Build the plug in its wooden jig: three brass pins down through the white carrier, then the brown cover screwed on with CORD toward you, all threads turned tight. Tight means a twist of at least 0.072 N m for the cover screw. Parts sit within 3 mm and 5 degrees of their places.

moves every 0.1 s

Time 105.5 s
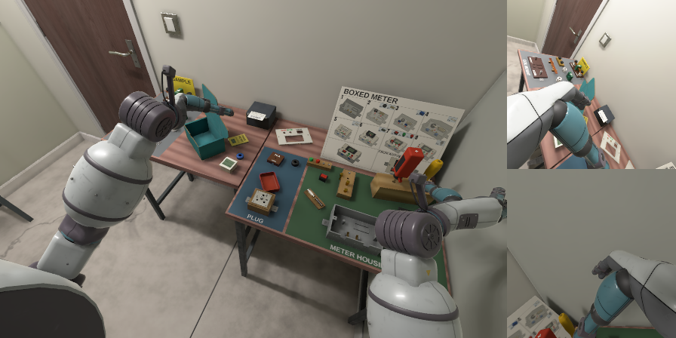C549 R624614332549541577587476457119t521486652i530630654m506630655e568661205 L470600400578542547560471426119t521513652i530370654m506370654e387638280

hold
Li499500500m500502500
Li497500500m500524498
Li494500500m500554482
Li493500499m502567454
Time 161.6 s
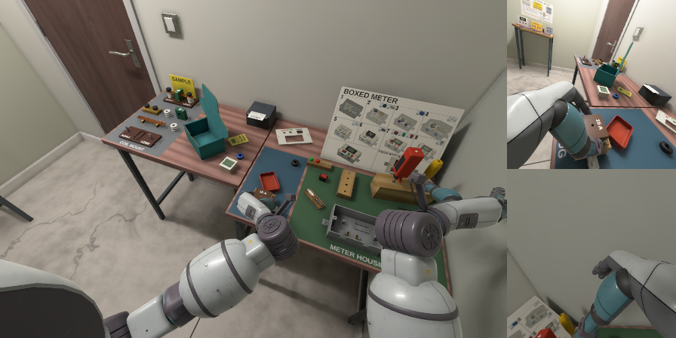C549 R624614332549541577587476457119t521486652i530630654m506630655e568661205 L505668364529567569593498463033t522479653i522406655m509446583e420658258

Lm500500496
hold
L500500501
Lm500498498
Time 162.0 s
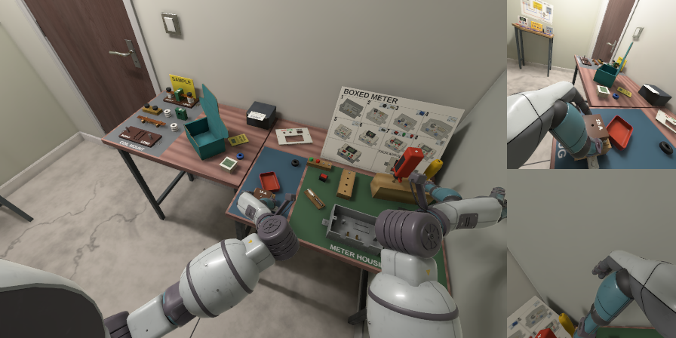C549 R624614332549541577587476457119t521486652i530630654m506630655e568661205 L505668365529567569593498463033t522479653i522406655m509446580e420658258

L501500502
L501501501
hold
L500502500
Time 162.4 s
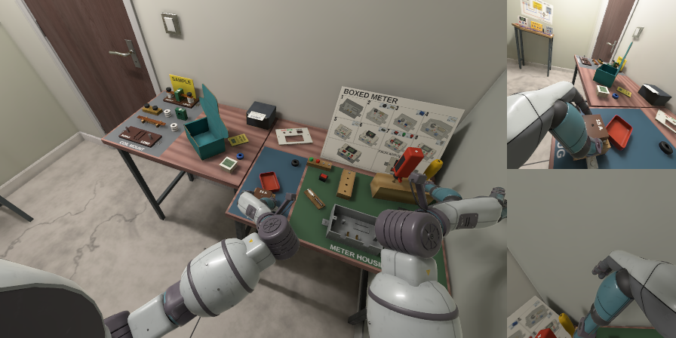C549 R624614332549541577587476457119t521486652i530630654m506630655e568661205 L505668365529567569593498463034t522479653i522406655m509444578e421658258

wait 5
Lt501492499i501508499
Lt500498500i500502500
Lt500501500i500499500
hold
Lt500501500i500499500
Lt500501500i500499500
Lt500504500i500496500
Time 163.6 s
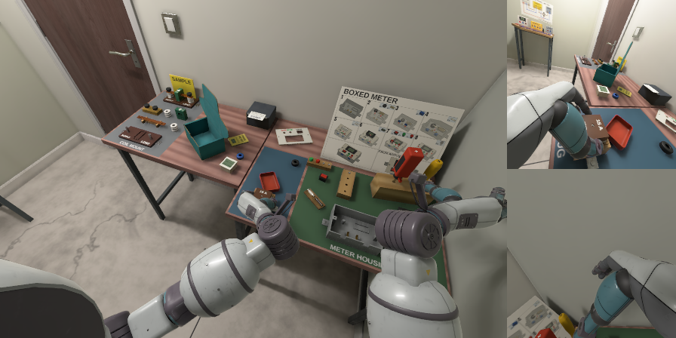C549 R624614332549541577587476457119t521486652i530630654m506630655e568661205 L505668365529567569593498463037t522482653i522404655m509444578e421658258

Lt500506500i500493500m500501505
Lt500505500i500494500m500502509
Lt500502500i500497500m500501510
Lm500500509
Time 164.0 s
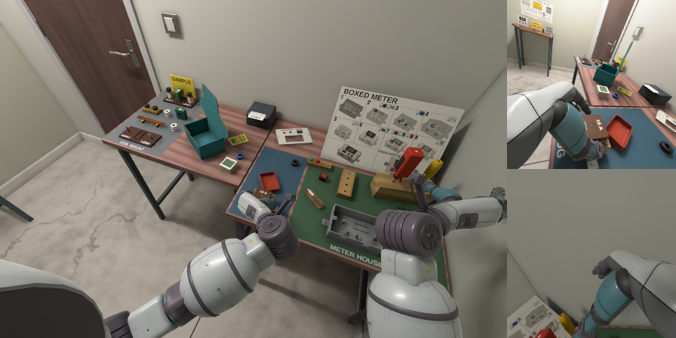C549 R624614332549541577587476457119t521486652i530630654m506630655e568661205 L505668365529567569593498463044t522487653i522398655m509446586e421658258

hold
Lm500500504
hold
hold
L500494500e499499504
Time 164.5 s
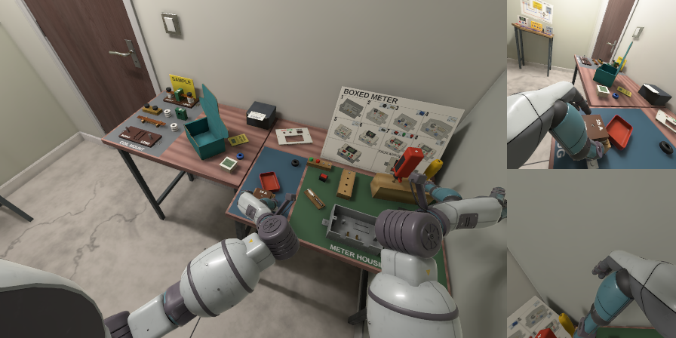C549 R624614332549541577587476457119t521486652i530630654m506630655e568661205 L505668365529567569593498463044t522487653i522398655m509446593e421658258

L500488500e500499505
L500481500e501499506
L500478500e503500506
L500478500e503500507
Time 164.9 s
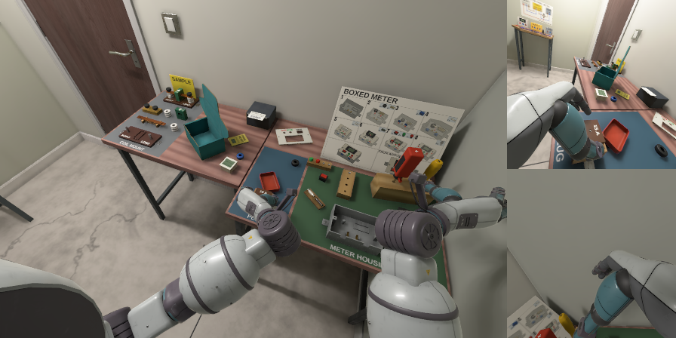C549 R624614332549541577587476457119t521486652i530630654m506630655e568661205 L505661365529566569593498463044t522487653i522398655m509446593e421658261

L500484500e503500505
L500491501e502500503
Le501500501
hold
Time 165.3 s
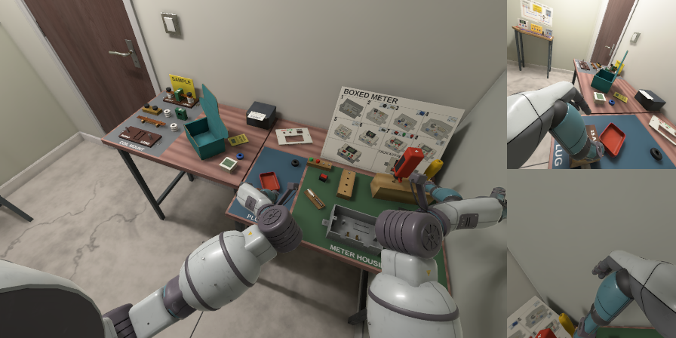C549 R624613332549541577587476457119t521486652i530630654m506630655e568661205 L505657365529567569593498463044t522487653i522398655m509446593e422658262

hold
hold
Lt500503501i500496501
Lt500511501i500487501
Lt500520500i500480499
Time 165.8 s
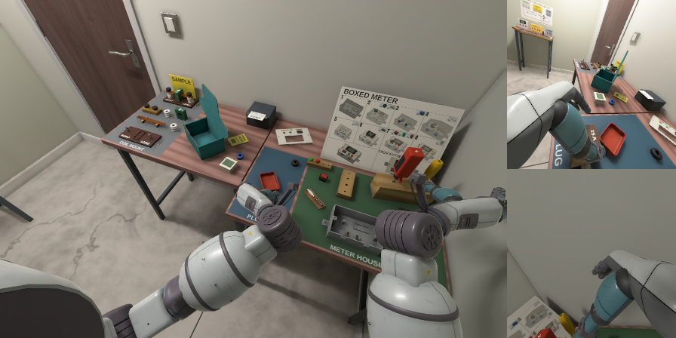C549 R624613332549541577587476457119t521486652i530630654m506630655e568661205 L505657365529567569593498463056t522493654i521389656m509446593e422658262

Lt500522498i500482498
Lt500517497i500486497
Lt500509498i500492498
hold
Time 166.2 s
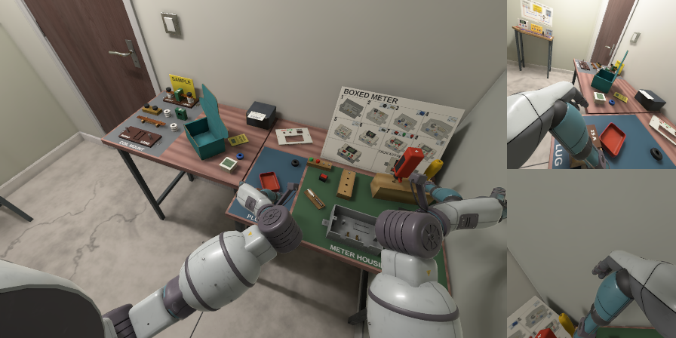C549 R624613332549541577587476457119t521486652i530630654m506630655e568661205 L505657365529567569593498463085t521514652i521371653m509446593e422658262

Lt500501500
hold
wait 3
L505500502500503501500t500499500i500508502
L511501505500507503500t500495501i500512502
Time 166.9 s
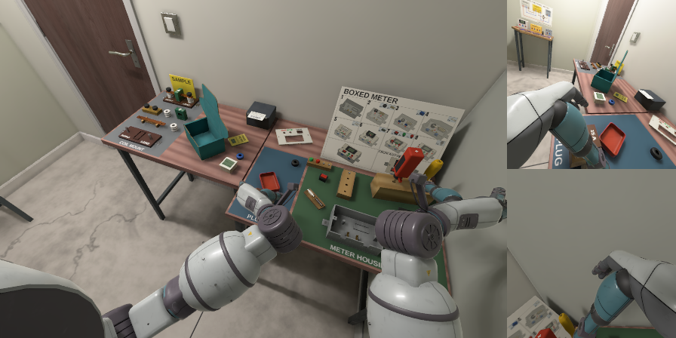C549 R624613332549541577587476457119t521486652i530630654m506630655e568661205 L506657365530567568592499461084t522514652i521372653m509446593e422657262

L516501507500511506500t500492501i500514501
L520501509499513507500t500490501i500511500e495494519
L523501511499515508500t500490500i500510500e495492523
L526501511499517508500t500490500i500510500e495491524
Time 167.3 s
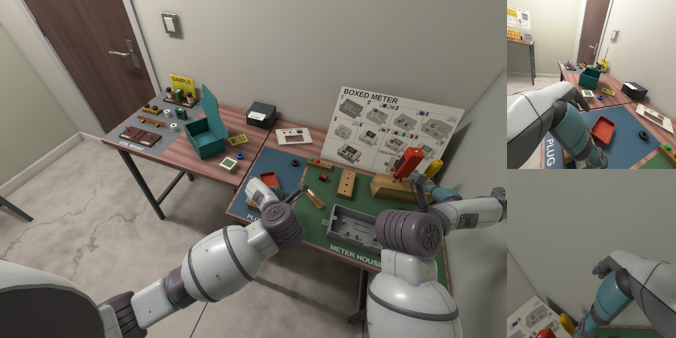C549 R624613332549541577587476457119t521486652i530630654m506630655e568661205 L514658369534570562584507446065t522502653i521389654m509446593e421655270

L526502511499518508500t499489500i500511494e495491525
L527501512499518508500t499489500i501511488e496491526
L527502512499518509500t500490497i502510484e497490526
L528501512499519509500t501490491i503509487e498488527
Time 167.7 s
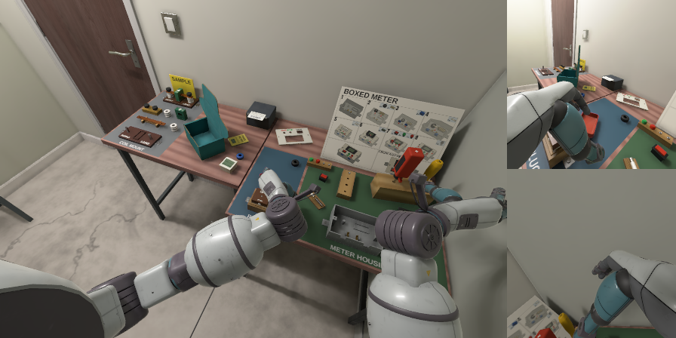C549 R624613332549541577587476457119t521486652i530630654m506630655e568661205 L525658373539576552567516427044t521489653i523404643m509446593e420652280

L527501512499519509500t503489483i502509492e499487527
L527502512498518508500t502490483i501509497e500487527
L527501512498518508500t501491488i501509499
L528501512499519508500t500491495i500505500
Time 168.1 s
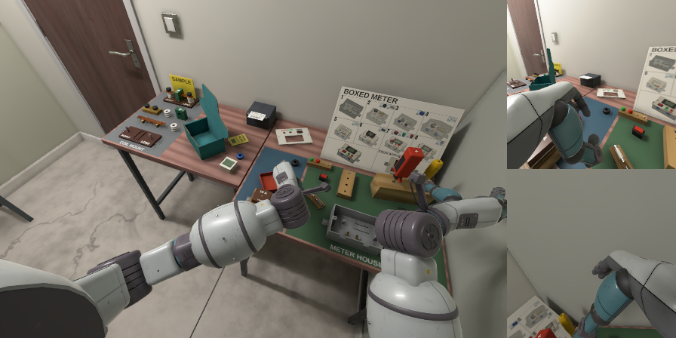C549 R624613332549541577587476457119t521486652i530630654m506630655e568661205 L537660378541582540543521412025t524476634i525416635m509446593e421646292

L528501512499519509500t500491499i500505500
L528501512499518509500t500493500i500503500
L529500512499518508500t500497500e508482531
L529501512499518508500t500498500i500501500
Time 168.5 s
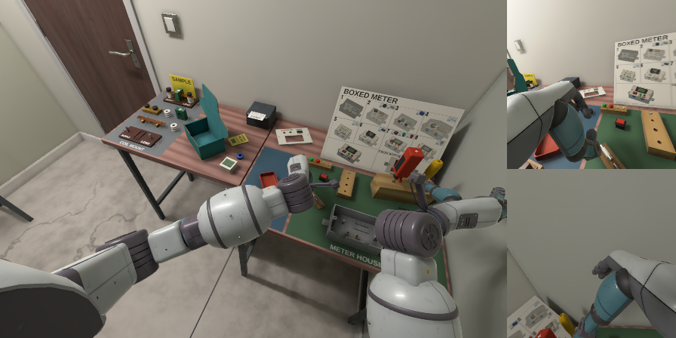C549 R624614332549541577587476457119t521486652i530630654m506630655e568661205 L548660382538588529517524404013t524467633i526420635m509446593e424640303

L528501513498518508500t500498500
L529501512498518509500t500496500
L529501512499518509500t500500499i500502499
L529502512499519508500t501498499i501504499m500500497e515476530
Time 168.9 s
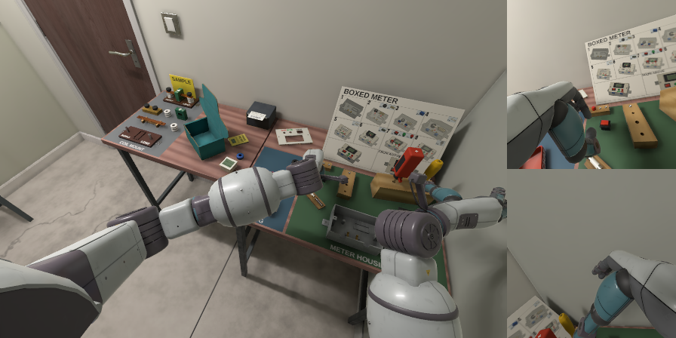C549 R624613332549541577587476457119t521486652i530630654m506630655e568661205 L560661387532593519489523403010t524464633i526421635m509446593e430632315

L529501512499519508500t500499500i500500501m499500500
L529500512498518508500t500498500i500501500
L529501511498518509500t500499501i500498501m500500502
L529501512499518509500
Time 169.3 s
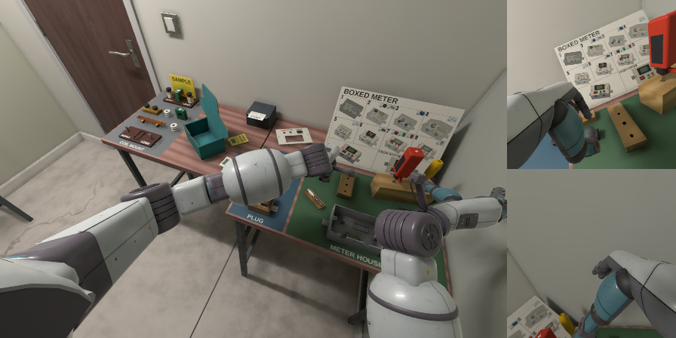C549 R624614332549541577587475457119t521486652i530630654m506630655e568661205 L571662391524597509462518409008t524463633i526422635m508446593e438622326

L530501512499518508500
L529502512499518508500
L529501512499518509500
L529501512499517509500
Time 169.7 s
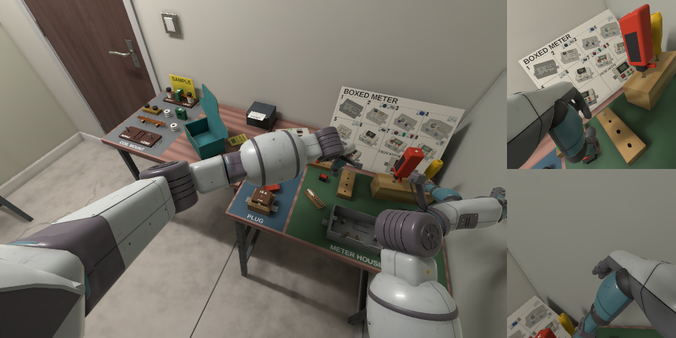C549 R624613332549541577587475457119t521486652i530630654m506630655e568661205 L583663396512599504438511422009t524463634i527421636m509446593e451611335

L528501511499516508500
L525501509499514507500
L520500507499512505500e529480508
L514500506499509504500
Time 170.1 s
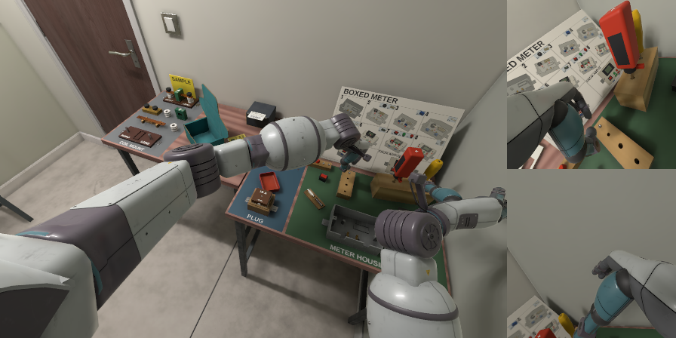C549 R624614332549541577587476457119t521486652i530630654m506630655e568661205 L593664399502600500423502437009t524463634i527421636m509446593e465602339

L507500504500505502500
L503500501
L500500500500500500500
L500500500
hold
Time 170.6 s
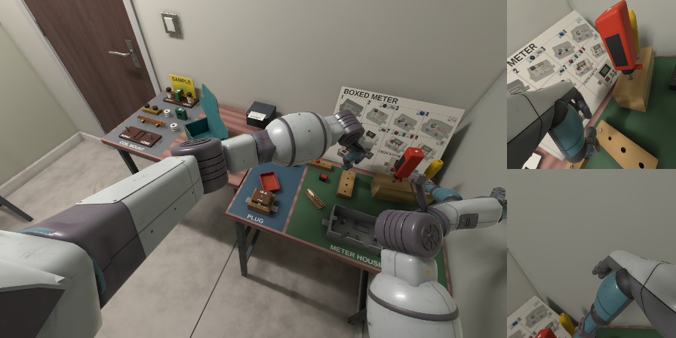C549 R624613332549541577587476457119t521486652i530630654m506630655e568661205 L595664400500600500420500440009t524463634i527421636m509446593e469600340

hold
hold
L500506500
L500513500
L501520500
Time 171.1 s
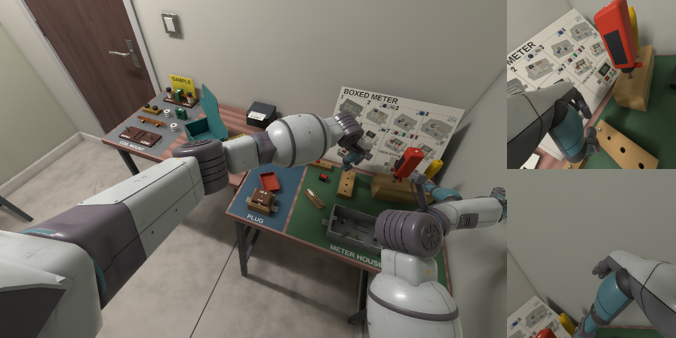C549 R624613332549541577587476457119t521486652i530630654m506630655e568661205 L595666400500600500420500440009t524463634i527421636m509446593e469601339

L501521500
L501519500
L500515500
L500511500
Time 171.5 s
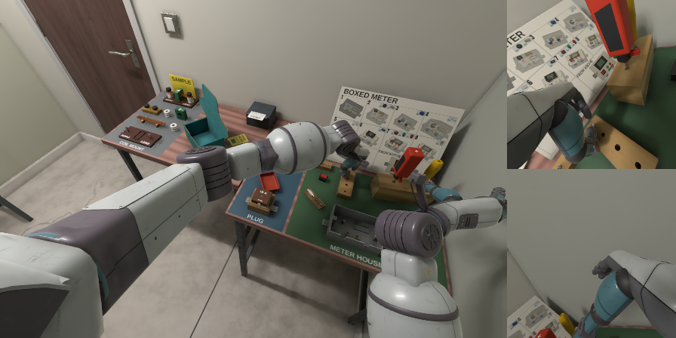C549 R624613332549541577587476457119t521486652i530630654m506630655e568661205 L595674400500600500420500440009t524463634i527421636m509446593e471604337

L500508500
hold
Li499499500
hold
hold
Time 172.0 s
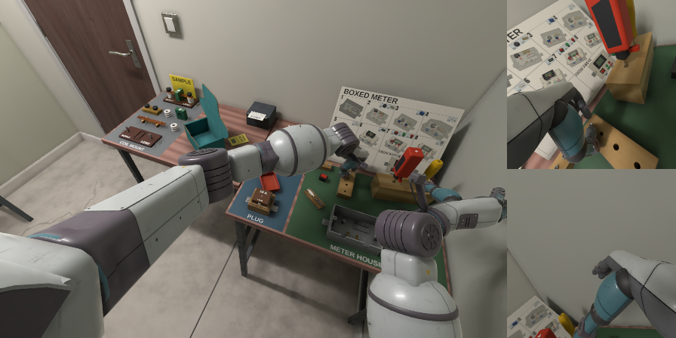C549 R624614332549541577587476457119t521486652i530630654m506630655e568661205 L596675400501600500420500440008t524462633i526421634m509446593e472604337

Li499498501
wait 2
Lt500497500i500502501
Lt500495500i500504501
hold
Lt500497500i500504501
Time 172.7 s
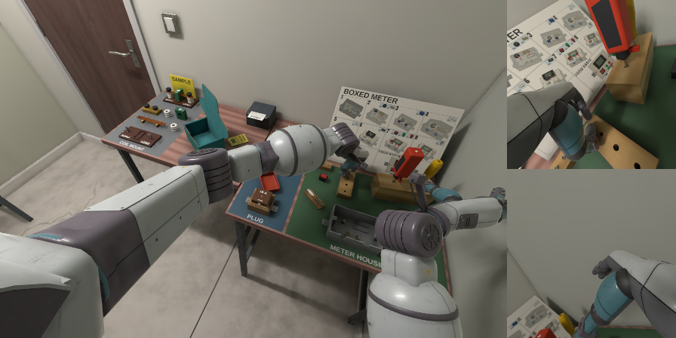C549 R624614332549541577587476457119t521486652i530630654m506630655e568661205 L596675400501600500420500440002t524458633i527425635m509446593e472604336

Lt500498500i500504501
Lt500498500i500504501
Lt500497500i500504501
Lt500496500i500504501
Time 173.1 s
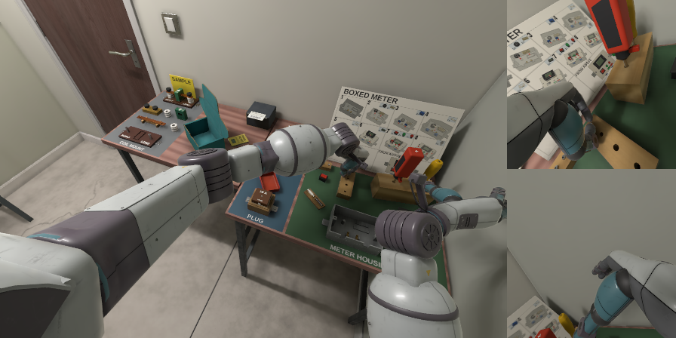C549 R624614332549541577587476457119t521486652i530630654m506630655e568661205 L596675400501600500420500440000t524456633i527430635m509446593e472604337

Lt500496500i500504501
Lt500501500i500504501
Lt500499499i500501499
Lt501497498i501502498m500500497
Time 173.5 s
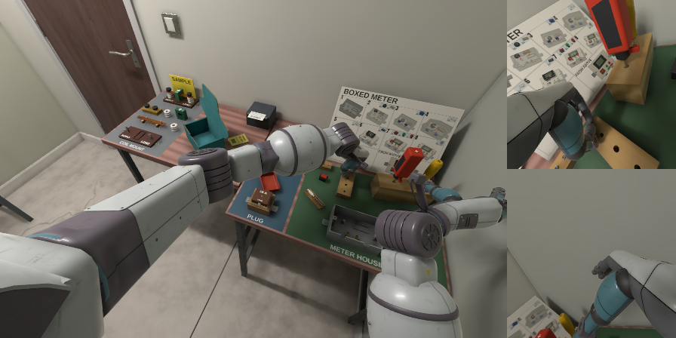C549 R624614332549541577587476457119t521486652i530630654m506630655e568661205 L596675400501600500420500440000t524456633i527432635m509446593e472604337

Lm500501496
hold
Lm500500496
Lm500500496
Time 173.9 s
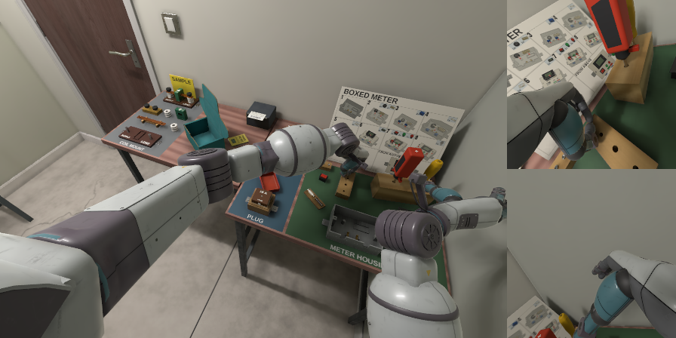C549 R624613332549541577587476457119t521486652i530630654m506630655e568661205 L596675400500600500420500440000t524455633i528432634m509446588e472604336

Lm500500496
Lm500500496
hold
L499500500
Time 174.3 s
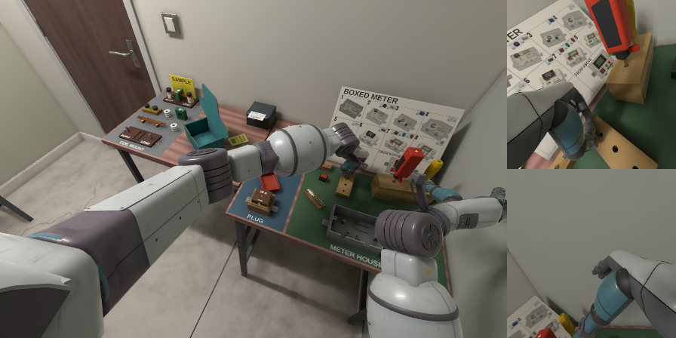C549 R624613332549541577587476457119t521486652i530630654m506630655e568661205 L596675400500600500420500440000t524455633i528432634m509446583e472604337

L499496500
L500492500
L500488500t500497499i500503499m500499498
L499483499m500499497
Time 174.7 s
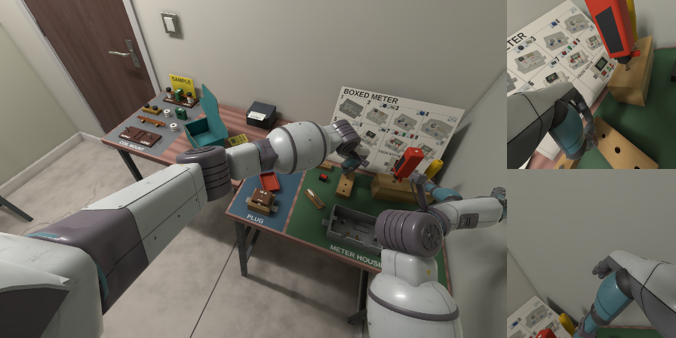C549 R624613332549541577587476457119t521486652i530630654m506630655e568661205 L595672400500600500420500440000t524454633i528432635m509445582e471603337

L496476499500501500500e491489508
L485475494500504500500t501496499i501504499m500499498e476490510
L467480488500509500500t501496498m500499498e456495510
L451490481499513500500
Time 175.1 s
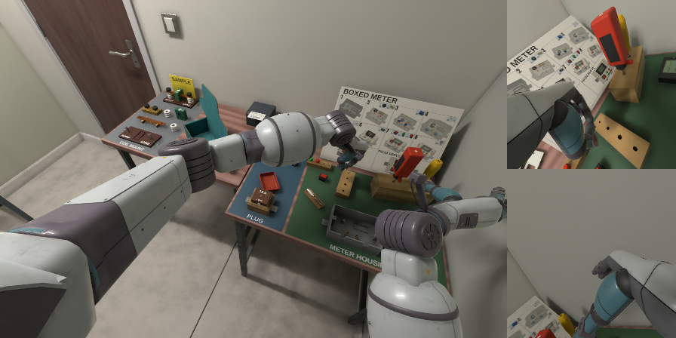C549 R624614332549541577587476457119t521486652i530630654m506630655e568661205 L586663397500600501415501447000t524454633i528432636m509444579e460600341

L444494480499514500500
L444494480499515500500
L445496479498515501500
L446497479498515501500
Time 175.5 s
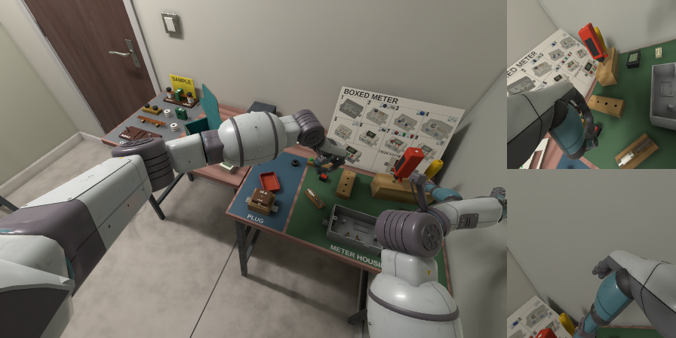C549 R624613332549541577587476457119t521486652i530630654m506630655e568661205 L564660388500600501406501466000t524454633i528432636m509444579e435601341

L445497479498515500500e445492495
L445496479498515500500e446490493
L444495479498515500500e448489491
L445496479498515501500
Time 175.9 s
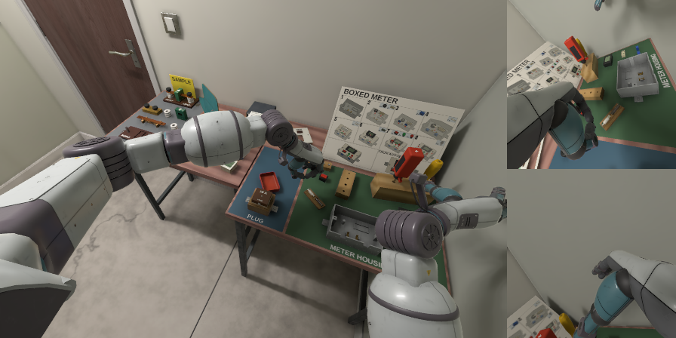C549 R624613332549541577587476457119t521486652i530630654m506630655e568661205 L542658380501600501401501486000t524454633i528432636m509444579e413597338

L445497479498515501500
L445496480499514501500
L445496480499514500500
L447499480498514500500
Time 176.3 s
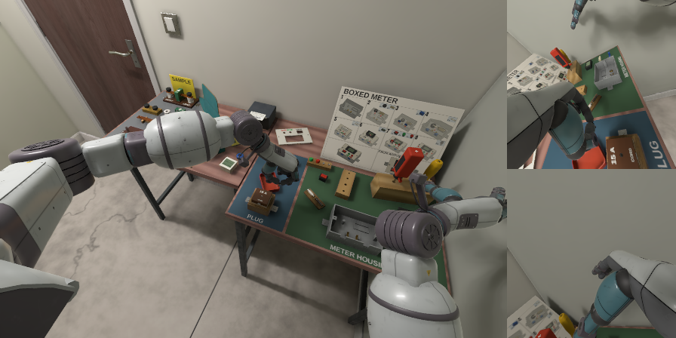C549 R624613332549541577587476457119t521486652i530630654m506630655e568661205 L520656372501600501400501506000t524454633i528432636m509444579e393593332

L451504481498513501500
L464510487499510501500
L482517493e490500493
L495518498
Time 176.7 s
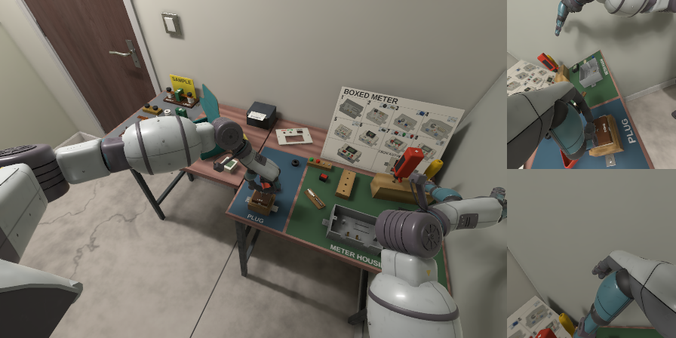C549 R624613332549541577587476457119t521486652i530630654m506630655e568661205 L508661367500600501402500518000t524454633i528432636m509444579e383592326

hold
Li500505497
L500500500
hold
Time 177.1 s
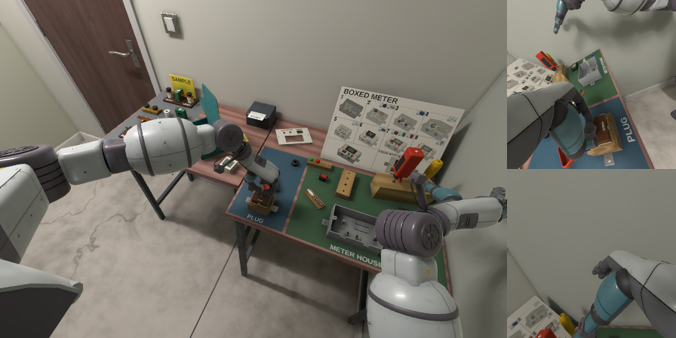C549 R624613332549541577587476457119t521486652i530630654m506630655e568661205 L507662367500600500402500517000t524455633i527432635m509444579e383592326

hold
hold
hold
L501503501
L501505501
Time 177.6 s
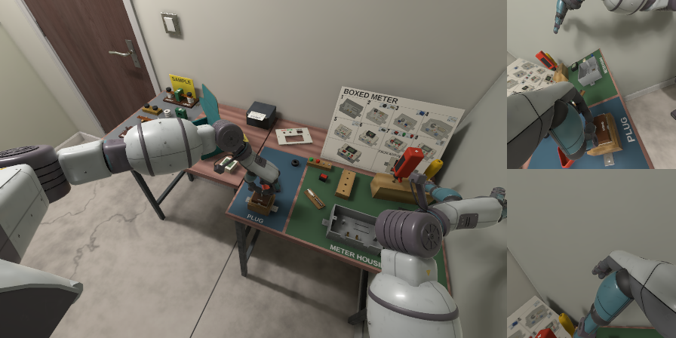C549 R624613332549541577587476457119t521486652i530630654m506630655e568661205 L508662367500600500402500517000t524455633i527432635m509444579e383593326

L500506501
L500504501
hold
hold
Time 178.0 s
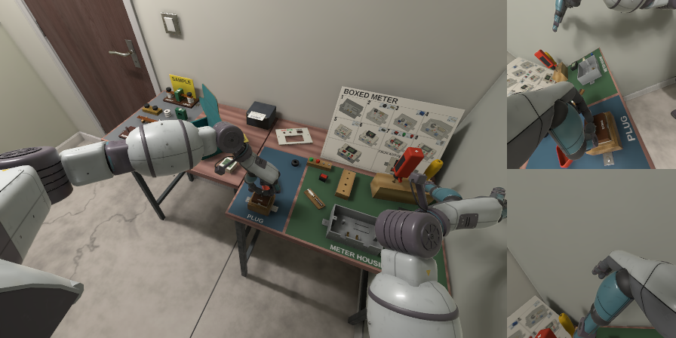C549 R624613332549541577587476457119t521486652i530630654m506630655e568661205 L508664367500600500402500517000t524455633i527432635m509444579e384594326

hold
L499501499
L499502499
L500503500
L500503500
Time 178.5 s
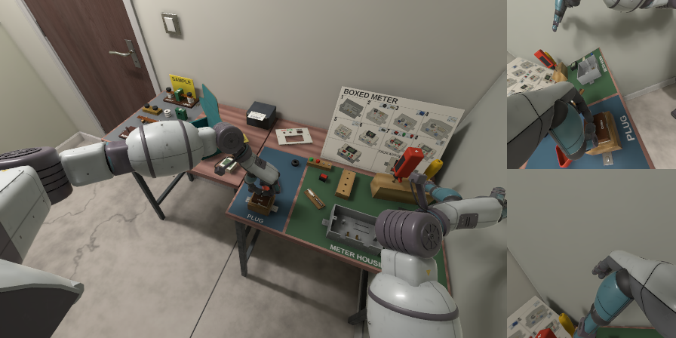C549 R624613332549541577587476457119t521486652i530630654m506630655e568661205 L508665368500600500402500517000t524455633i527432635m509444579e384594326

hold
hold
hold
L500499500
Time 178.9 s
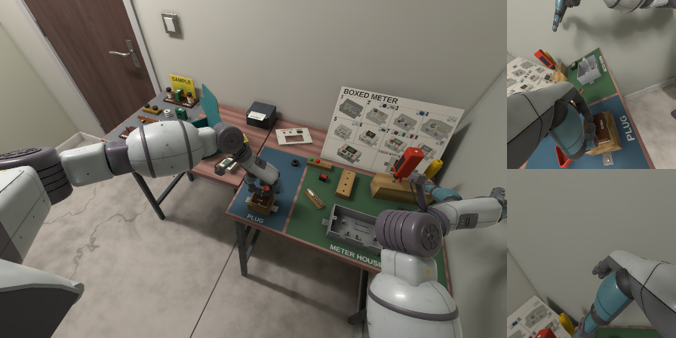C549 R624614332549541577587476457119t521486652i530630654m506630655e568661205 L508665367500600500402500517000t524455633i528432635m509444579e384594325

L500497500
L500494500
L500493500
hold
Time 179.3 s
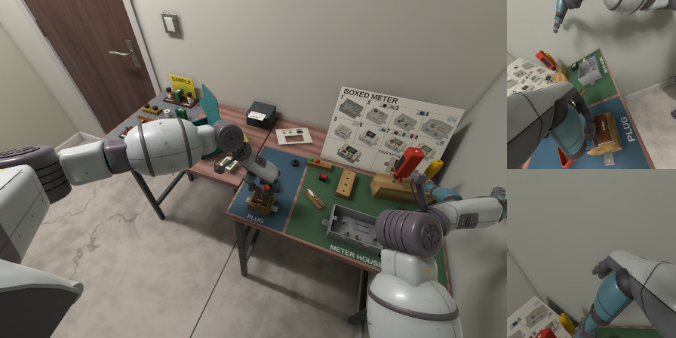C549 R624613332549541577587476457119t521486652i530630654m506630655e568661205 L508662367500600500402500517000t524455633i528433635m509444579e383593326

L500498500
hold
hold
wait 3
L500502501
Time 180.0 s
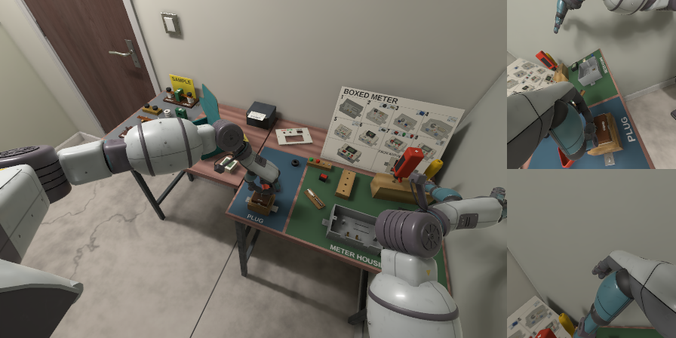C549 R624613332549541577587476457119t521486652i530630654m506630655e568661205 L508662367500600500402500517000t524455633i528433635m509444579e383593326

L500503501
L500502501
hold
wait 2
L500502500
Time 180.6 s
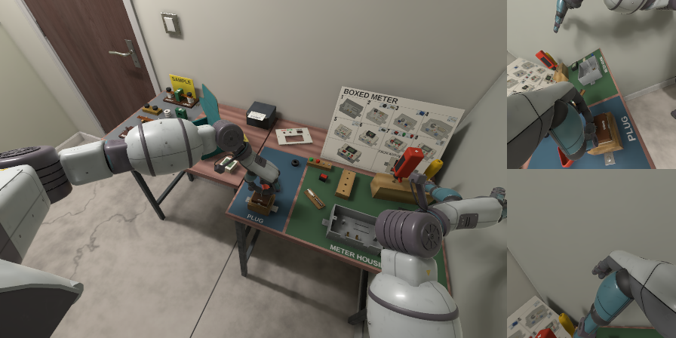C549 R624613332549541577587476457119t521486652i530630654m506630655e568661205 L508663368500600500402500517000t524455633i528433635m509444579e383593326

L500503500
L500503500
L500503500
L500503500
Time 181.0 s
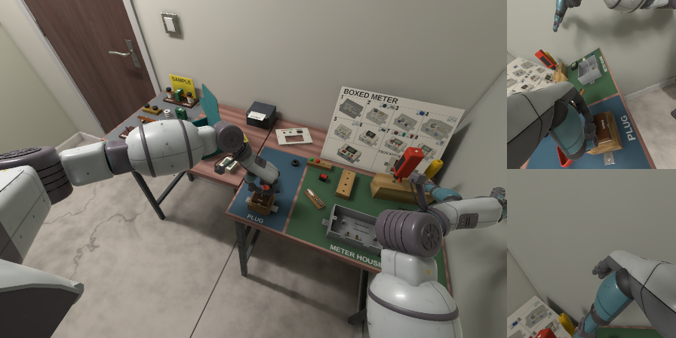C549 R624613332549541577587476457119t521486652i530630654m506630655e568661205 L508664368500600500402500517000t524455633i528433635m509444579e384594326

L500503500
L501503500
L501503500
hold
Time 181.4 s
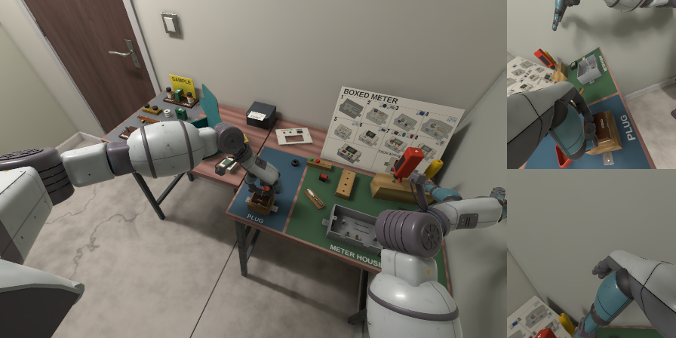C549 R624614332549541577587476457119t521486652i530630654m506630655e568661205 L508665368500600500402500517000t524455633i528433635m509444579e384594325

hold
hold
L499501500
L500502500
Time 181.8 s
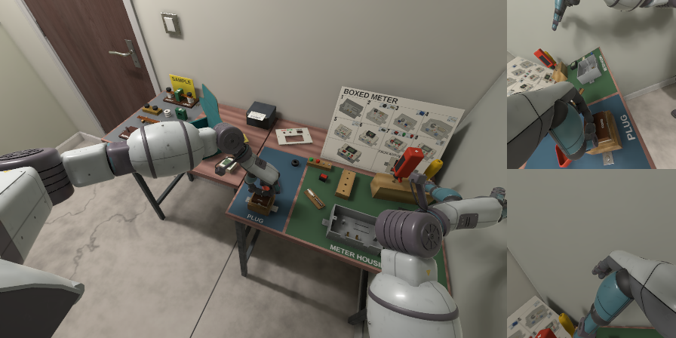C549 R624613332549541577587476457119t521486652i530630654m506630655e568661205 L508666368500600500402500517000t524455633i528433635m509444579e384594325

L500502500
L500502500
hold
hold
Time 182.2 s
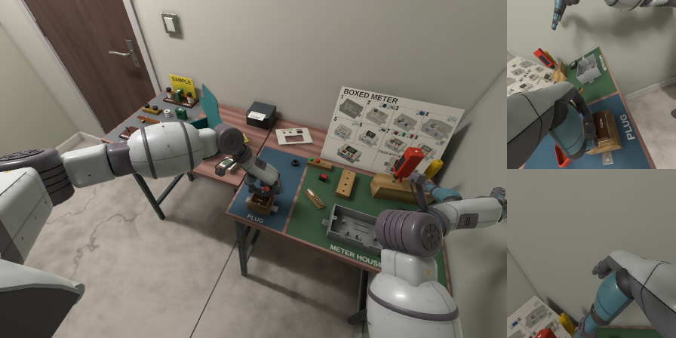C549 R624614332549541577587476457119t521486652i530630654m506630655e568661205 L508666368500600500402500517000t524455633i528432635m509444579e384595325

hold
Lt500497499i500502499
Lt500500501i500501500
Lt500501500i500499500
hold
Lt500502500i500498500
Lt500503500i499495500m500501503
Lt500506500i499492500m500500507
Lt500506500i499492500m500500507
Lt500504500m500500507
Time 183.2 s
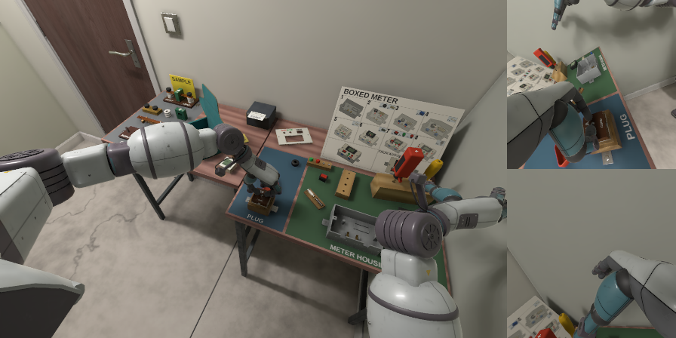C549 R624614332549541577587476457119t521486652i530630654m506630655e568661205 L508666368500600500402500517006t524461633i527425635m509444585e384595325

Lt500501500m500501506
Lm500501506
Li500499500
hold
